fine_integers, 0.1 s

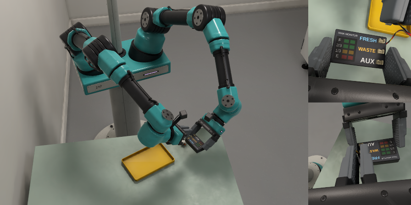R 735 62 146, -19 84 -51, 97 23 0, 7. L 754 111 96, 20 -81 -55, -97 -23 0, 79. Camera 1672 -392 1312, -68 24 -69, 35 93 -3
73467,6202,14599,-13747,-17329,-7864,686,75369,11128,9590,18415,-14533,9931,7908

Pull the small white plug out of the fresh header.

73529,5976,14647,-13744,-17332,-7865,0,75369,11138,9608,18412,-14531,9935,6949
